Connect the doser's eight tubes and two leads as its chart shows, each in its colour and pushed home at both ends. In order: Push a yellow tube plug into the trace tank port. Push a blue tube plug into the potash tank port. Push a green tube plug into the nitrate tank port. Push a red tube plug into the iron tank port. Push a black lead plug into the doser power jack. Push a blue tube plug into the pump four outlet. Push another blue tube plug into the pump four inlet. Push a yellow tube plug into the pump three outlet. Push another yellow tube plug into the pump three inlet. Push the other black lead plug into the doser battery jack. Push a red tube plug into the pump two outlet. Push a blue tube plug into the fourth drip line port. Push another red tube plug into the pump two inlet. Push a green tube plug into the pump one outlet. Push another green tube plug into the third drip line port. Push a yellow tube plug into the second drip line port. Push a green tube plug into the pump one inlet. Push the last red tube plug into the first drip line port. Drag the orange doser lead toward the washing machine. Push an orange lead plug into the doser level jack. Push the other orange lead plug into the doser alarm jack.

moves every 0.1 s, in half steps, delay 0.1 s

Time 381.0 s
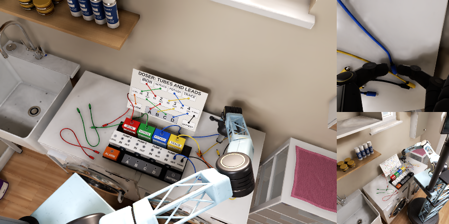C562 R595846402508600506550491586015t500479658i530625657m500518660r470625657e563712306

hold
hold
R500500500
R504504500499504497500
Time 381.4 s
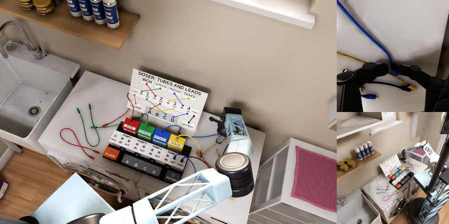C562 R595847402508599506551491586015t500479658i530625657m500518660r470625657e563713307

R507506499499508497500e496494516
R509506500497510496500
R510506499498508495500
R506508497
